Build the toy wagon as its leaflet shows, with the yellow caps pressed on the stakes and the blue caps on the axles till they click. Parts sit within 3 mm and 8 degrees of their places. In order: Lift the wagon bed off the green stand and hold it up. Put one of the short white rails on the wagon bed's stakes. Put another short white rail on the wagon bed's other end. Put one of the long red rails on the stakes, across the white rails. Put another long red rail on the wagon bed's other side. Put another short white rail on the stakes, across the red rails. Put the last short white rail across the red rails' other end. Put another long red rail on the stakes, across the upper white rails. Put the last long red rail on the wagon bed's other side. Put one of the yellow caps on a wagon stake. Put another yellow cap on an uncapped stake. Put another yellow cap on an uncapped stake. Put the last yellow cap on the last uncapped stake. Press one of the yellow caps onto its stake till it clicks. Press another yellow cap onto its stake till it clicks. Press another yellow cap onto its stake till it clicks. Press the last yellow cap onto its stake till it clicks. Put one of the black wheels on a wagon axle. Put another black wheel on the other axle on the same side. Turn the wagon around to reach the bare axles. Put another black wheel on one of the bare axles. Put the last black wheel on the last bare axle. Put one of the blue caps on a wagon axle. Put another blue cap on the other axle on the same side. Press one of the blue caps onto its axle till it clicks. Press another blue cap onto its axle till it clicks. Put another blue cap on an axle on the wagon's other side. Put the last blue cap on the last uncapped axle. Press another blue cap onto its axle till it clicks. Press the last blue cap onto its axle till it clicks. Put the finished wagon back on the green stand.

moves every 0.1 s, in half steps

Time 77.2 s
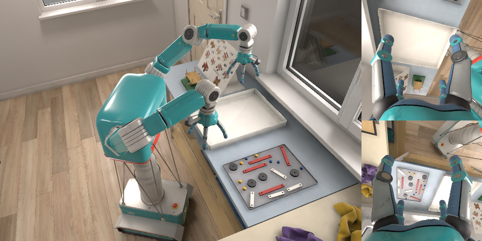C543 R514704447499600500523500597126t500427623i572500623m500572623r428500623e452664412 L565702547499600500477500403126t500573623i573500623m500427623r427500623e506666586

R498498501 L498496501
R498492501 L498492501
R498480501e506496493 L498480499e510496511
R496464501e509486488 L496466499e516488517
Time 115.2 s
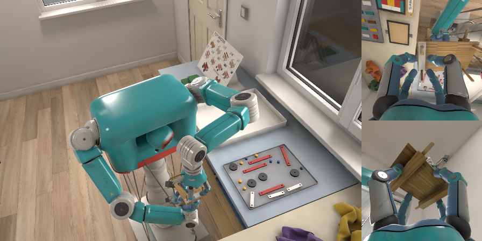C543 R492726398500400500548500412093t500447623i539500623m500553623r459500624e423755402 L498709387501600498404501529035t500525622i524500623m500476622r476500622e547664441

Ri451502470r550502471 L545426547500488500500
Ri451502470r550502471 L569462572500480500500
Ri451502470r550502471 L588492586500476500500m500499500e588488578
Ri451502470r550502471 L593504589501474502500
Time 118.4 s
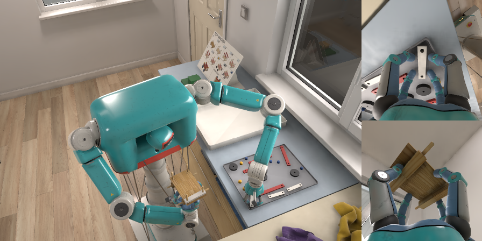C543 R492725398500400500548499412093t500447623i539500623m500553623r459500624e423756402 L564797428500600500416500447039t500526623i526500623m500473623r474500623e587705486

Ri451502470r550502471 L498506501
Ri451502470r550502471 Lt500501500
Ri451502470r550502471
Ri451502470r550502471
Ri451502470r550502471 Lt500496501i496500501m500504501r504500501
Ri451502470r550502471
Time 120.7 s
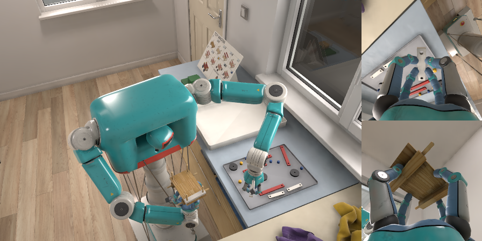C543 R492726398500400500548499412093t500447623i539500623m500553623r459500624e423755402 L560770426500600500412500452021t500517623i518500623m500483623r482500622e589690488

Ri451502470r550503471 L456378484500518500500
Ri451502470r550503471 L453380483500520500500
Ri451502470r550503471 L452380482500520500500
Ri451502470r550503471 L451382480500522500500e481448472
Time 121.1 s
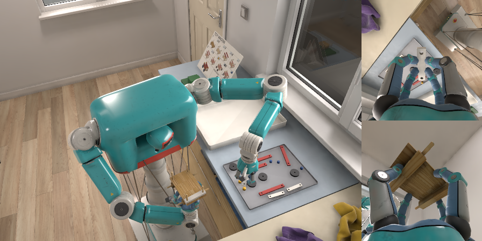C543 R492726398500400500548499412093t500447623i539500623m500553623r459500624e423755402 L550744423501600499406500466021t500517623i518500623m500483623r482500622e587679485

Ri451502470r550503471 L448382479500522500500e475444466
Ri451503470r550503471 L442384478500524500500
Ri451503470r550503471 L440388478500526500500
Ri451503470r550503471 L436390476500528500500
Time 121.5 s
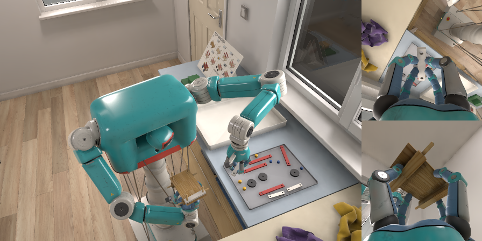C543 R492725398500400500548499412093t500447623i539500623m500553623r459500624e423756402 L538719418501600499401500483021t500517623i518500623m500483623r482500622e581668477

Ri451503470r550503471 L429396473500528500500i487501495r512501495
Ri451503470r550503471 L412412477499530498500
Ri451503470r550503471 L394438482499530498500e441460436
Ri451503470r550503471 L380466489500528500500e434468433
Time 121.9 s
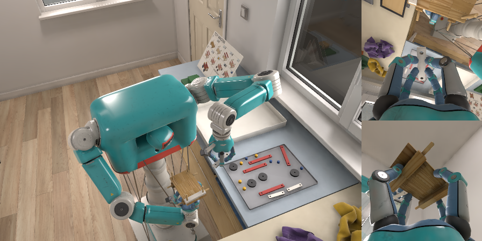C543 R492725398500400500548499412093t500447623i539500623m500553623r459500624e423755402 L520701413501600498400501506021t500517623i518500623m500483623r482500622e570659465

Ri451503470r550503471 L374486495500524500500i487501494r512501495e430478434
Ri451503470r550503471 L374496498500524500500i487501494r512501495e424484436
Ri451503470r550503471 L375500497500524500500i487501494r512501495
Ri451503470r550503471 L399510500500518500500i487501494r512501495
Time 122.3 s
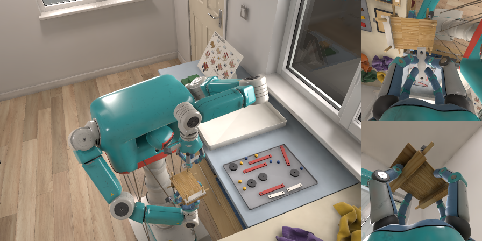C543 R492726398500400500548500412093t500447623i539500623m500553623r459500624e423756402 L493700411501600499403502524021t500517623i518500623m500483623r482500623e553655451

Rt500542490i451503470r550503471 L438526500498510501500i487501494r512501495
Ri451503470r550503471 L474528501498504501500i487501493r512501494
Ri451503470r550503471 L494514502i487501493r512501494
Ri451503470r550503471 L498502501i487502494r512502494
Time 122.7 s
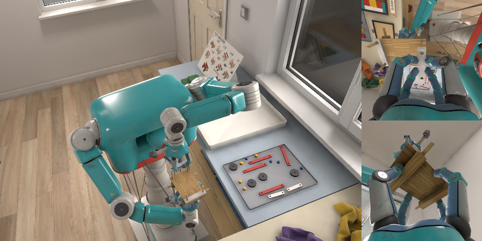C543 R492726398500400500548500412093t500447623i539500623m500553623r459500624e423756402 L484705411501600498404502529021t500517623i517500623m500483623r483500622e548656446

Ri451503470r550503471 Li487502494r511502495
Ri451503470r550503471 Li487502494r511502495
Ri451503470r550503471 L498498501500502500500i487502494r512502495
Ri451503470r550503471 L497502499i487502494m501512495r512502495
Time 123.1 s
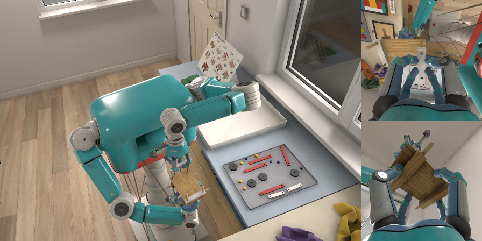C543 R492726398500400500548499412093t500447623i539500623m500553623r459500624e423756402 L484705411501600498404502530021t500517623i518500623m500483623r482500623e548656446

Ri451503470r550503471 L497506499i487502494m501512495r512502495
Ri451503470r550503471 L498508501i487502494m501512495r512502494
Ri451503470r550503471 L499512503i487502494m501512494r512502494
Ri451503470r550503471 L500514500i487502494m501512494r512502494
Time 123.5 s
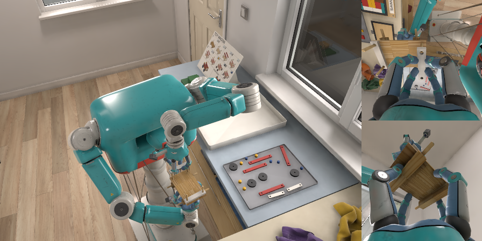C543 R492726398500400500548499412093t500447623i539500623m500553623r459500624e423756402 L484708411501600498404501529021t500517623i518500623m500483623r483500622e548658445

Ri451503470r550503471 L500510500i487502494m501512494r512502494
Ri451503470r550503471 L498504501i487502494r512502494
Ri451503470r550503471 Li487502494r512502494
Ri451503470r550503471 Li487502494r512502494
Ri451503470r550503471 Li487502494m501512495r512502495
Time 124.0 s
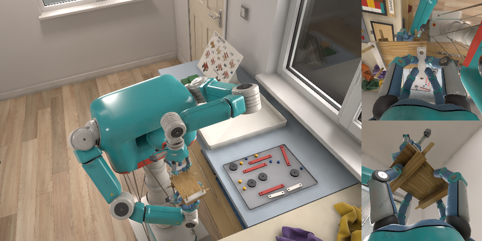C543 R492726398500400500548499412093t500447623i539500623m500553623r459500624e423756402 L484709411501600498404502530021t500517623i518500623m500483623r483500622e548658445

Ri451503470r550503471 L499506503i487502494m501512495r512502495
Ri451503470r550503471 L499522503i487502494m501512495r512502495
Ri451503470r550503471 L501536502i487502494m501512494r512502494
Ri451503470r550503471 L500540500i487502494m501512494r512502494
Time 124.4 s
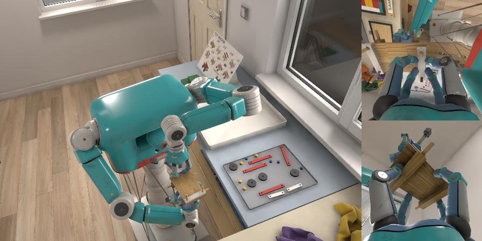C543 R492725398500400500548499412093t500447623i539500623m500553623r459500624e423756402 L484714411501600498404502530021t500517623i518500623m500483623r482500623e549661444

Ri451503470r550503471 L498530501i487502494m501512494r512502494
Ri451503470r550503471 Li487502494m501512494r512502494
Ri451503470r550503471 Li487502494m501512494r512502494
Ri451503470r550503471 Li487502494m501511494r512502494
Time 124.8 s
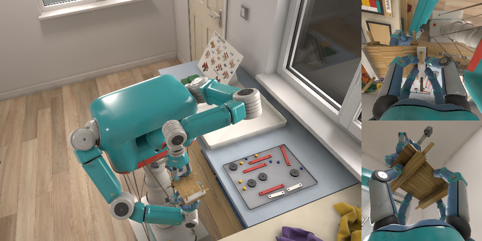C543 R492726398500400500548499412093t500447623i539500623m500553623r459500624e423756402 L484718411501600498404502529021t500517623i518500623m500483623r483500622e549663443

Ri451503470r550503471 Li487502494m501511495r512502495
Ri451503470r550503471 Lt500495498i493501497m500506497r506501497
Ri451503470r550503471 L501500502t500501500i499500500m500500501r500500501
Ri451503470r550503471 Lt500502500i501500500m500499500r499500500
Ri451503470r550503471 L498498501t500503500i503500500m500498500r498500500
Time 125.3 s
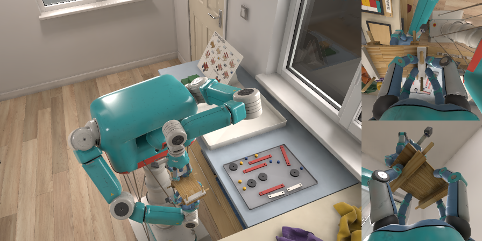C543 R492726398500400501548499412093t500447623i539500623m500553623r459500624e423756402 L484718411501600498404501529024t500519623i519500623m500482623r481500623e549663443

Ri451503470r550503471 L498482501t500503500i504500500m500496500r496500500
Ri451503470r550503471 L499458503t500507500i507500500m500493500r493500500
Ri451503470r550503471 L509432506i507500500m500492500r492500500
Ri451503470r550503471 L524410511502502499500i505500500m500495500r495500500e510458529
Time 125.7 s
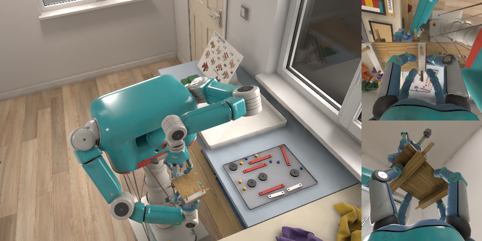C543 R492725398500400500548499412093t500447623i539500623m500553623r459500624e423756402 L485710411501600498404501530036t500525623i524500623m500476623r475500623e549659445

Ri451503470r550503471 L555422521r498500500e536466543
Ri451503470r550503471 L590460534500502500500e570492559
Ri451503470r550503471 L614492542500504500500e591514572
Ri451503470r550503471 L621504542e589522580
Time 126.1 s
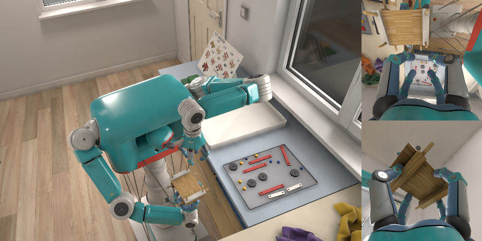C543 R492726398500400500548499412093t500447623i539500623m500553623r459500624e423755402 L503700417501600498405501532040t500527623i527500623m500473623r473500623e562656457

Ri451503470r550503471 L616514541502504499500e581528583
Ri451503470r550503471 L614528537502504499500e573536584
Ri451503470r550503471 L609546533500504500500e564542582
Ri451503470r550503471 L602562531500506500500e555546579
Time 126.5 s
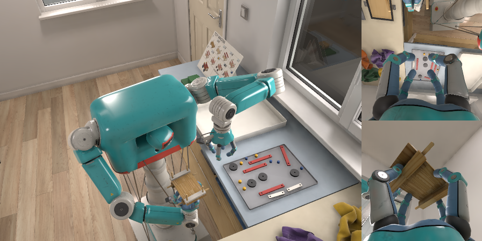C543 R492725398500400500548499412093t500447623i539500623m500553623r459500624e423755402 L528707425501600498406501534040t500527623i527500623m500473623r473500623e578664476

Ri451503470r550503471 L596570532502506499500e545544578
Ri451503470r550503471 L594574536502504499500
Ri451503470r550503471 L590576541
Ri451503470r550503471 L586578546500504500500
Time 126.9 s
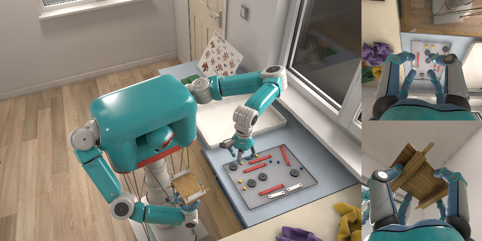C543 R492726398500400500548500412093t500447623i539500623m500553623r459500624e423755402 L548723432500600499407501537040t500527623i527500623m500473623r473500623e587673494

Ri451503470r550503471 L579580551
Ri451503470r550503471 L575580556502504499500
Ri451503470r550503471 L570582562
Ri451503470r550503471 L560584566500504500500
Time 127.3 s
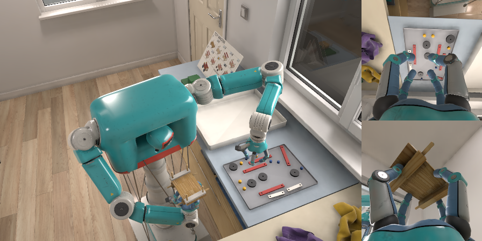C543 R492726398500400500548499412093t500447623i539500623m500553623r459500624e423755402 L565742444500600500408500540040t500527623i527500623m500473623r473500623e589679512

Rt500541490i451503470r550503471 L552586571
Ri451503470r550503471 L541590576500504500500
Ri451503470r550503471 L530590578
Ri451503470r550503471 L520592580500502500500
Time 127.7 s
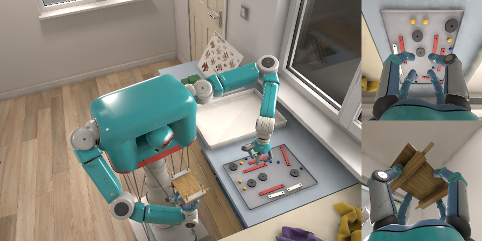C543 R492725398500400500548499412093t500447623i539500623m500553623r459500624e423755402 L574762460500600500409500542040t500527623i527500623m500473623r473500623e587681526

Ri451503470r550503471 L514594575500502500500
Ri451503470r550503471 L510596563500504500500
Ri451503470r550503471 L508588545e505520497
Ri451503470r550503471 L502570525e508526483
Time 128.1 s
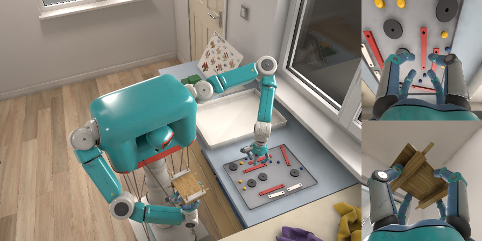C543 R492725398500400500548499412093t500447623i539500623m500553623r459500624e423755402 L577783473499600500410499544040t500527623i527500623m500473623r473500623e587684530

Ri451503470r550503471 L500542507e507524488
Ri451503470r550503471
Ri451503470r550503471 L500500500
Ri451503470r550503471
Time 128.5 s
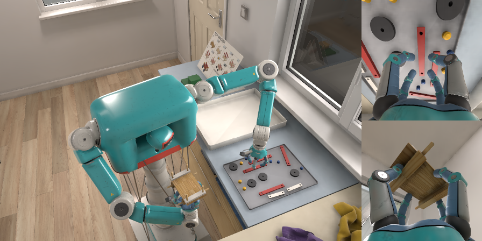C543 R492725398500400500548499412093t500447623i539500623m500553623r459500624e423756402 L577788474500600500410500544040t500527623i527500623m500473623r473500623e587688529

Ri451503470r550503471
Ri451503470r550503471 L500508500
Ri451503470r550503471 L500524500502498499500
Ri451503470r550503471 L499532498
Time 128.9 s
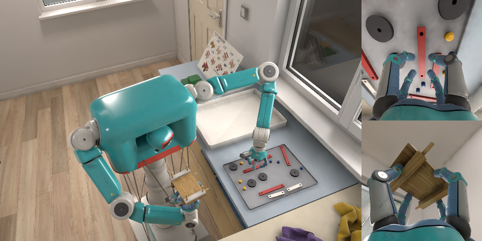C543 R492725398500400500548499412093t500447623i539500623m500553623r459500624e423756402 L577792474500600501410500543040t500527623i527500623m500473623r473500623e588689527

Ri451503470r550503471 L499528498
Ri451503470r550503471 L498522501
Ri451503470r550503471 L499520503
Ri451503470r550503471 L498514501
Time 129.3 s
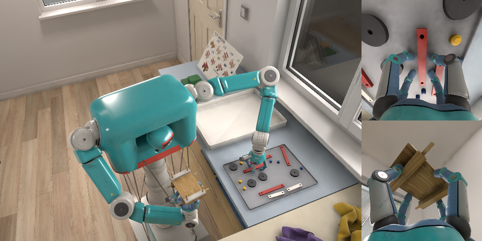C543 R492725398500400500548499412093t500447623i539500623m500553623r459500624e423756402 L577797474500600500410500543040t500527623i526500623m500474623r473500623e589694525

Ri451503470m500445480r550503471
Ri451503470r550503471 L499504503
Ri451503470r550503471
Ri451503470r550503471
Ri451503470r550503471 Lt500496500i496500500m500504500r504500500
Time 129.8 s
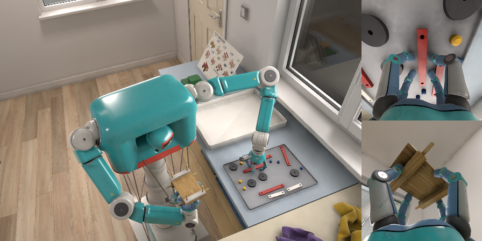C543 R492725398500400500548499412093t500447623i539500623m500553623r459500624e423756402 L577797474500600500410500543040t500526623i526500623m500473623r473500623e589694525

Ri451503470r550503471
Ri451503470r550503471 Lt500495500m500504500r504500500
Ri451503470r550503471 Lt500496500i496500500m500504500r504500500
Ri451503470r550503471 Lt500496500i496500500m500504500r504500500
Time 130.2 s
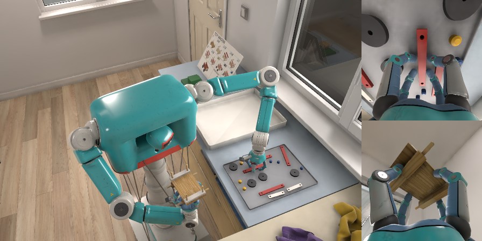C543 R492725398500400500548499412093t500447623i539500623m500553623r459500624e423756402 L577797474500600500410500543032t500522623i523500623m500477623r477500623e589694525

Ri451503470r550503471 Lt500496500m500504500r504500500
Ri451503470r550503471 Lt500496500i496500500m500504500r504500500
Ri451503470r550503471 Lt500496500i496500500m500504500r504500500
Ri451503470r550503471 Lt500501500i501500500m500500501r501500500
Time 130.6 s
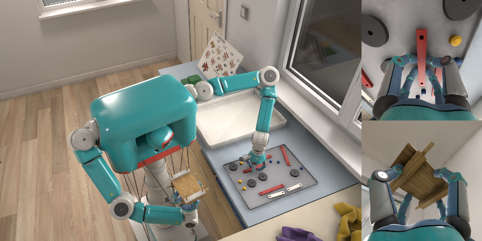C543 R492725398500400500548499412093t500447623i539500623m500553623r459500624e423756402 L577797474500600500410500543026t500519623i520500623m500480623r480500623e589694525

Ri451503470r550503471 Lt500497499i496500498m500505498r505500498
Ri451503470r550503471 Lt500494497i491500496m500510496r510500496
Ri451503470r550503471 Lt500491496i487500494m500512494r513500494
Ri451503470r550503471 L500488500i489500495
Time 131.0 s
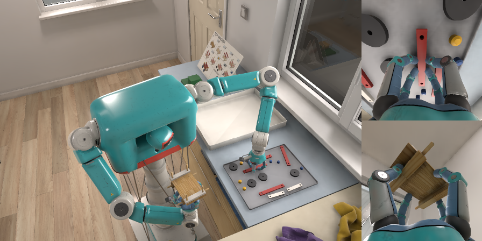C543 R492725398500400500548499412093t500447623i539500623m500553623r459500624e423756402 L577797474500600500410500543023t500518622i518500622m500482622r482500622e589694525

Ri451503470r550503471 L500462500r511500495
Ri451503470r550503471 L498428489499502498500
Ri451503470r550503471 L495398474499506498500
Ri451503470r550503471 L491388458500512500500
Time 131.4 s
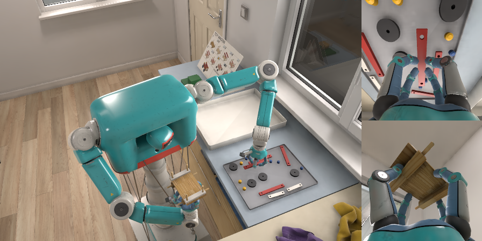C543 R492725398500400500548499412093t500447623i539500623m500553623r459500624e423756402 L577784471501600500411501545022t500517622i517500622m500483622r482500622e587686528

Ri451503470r550503471 L488392438500520500500
Ri451503470r550503471 L483396427500526500500
Ri451503470r550503471 L476398425501526502500e508482454
Ri451503470r550503471 L467400426500526500500
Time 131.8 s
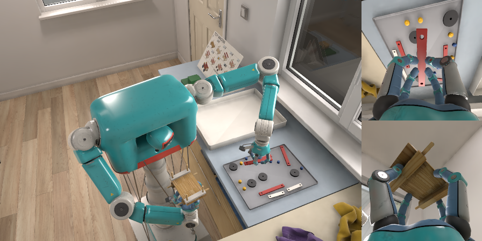C543 R492725398500400500548499412093t500447623i539500623m500553623r459500624e423756402 L573761456500600500420500560022t500518622i517500622m500483622r482500622e588681523

Ri451503470r550503471 L458402427500528500500
Ri451503470r550503471 L448404433500528500500
Ri451503470r550503471 L437406438500528500500
Ri451503470r550503471 L427408445500528500500
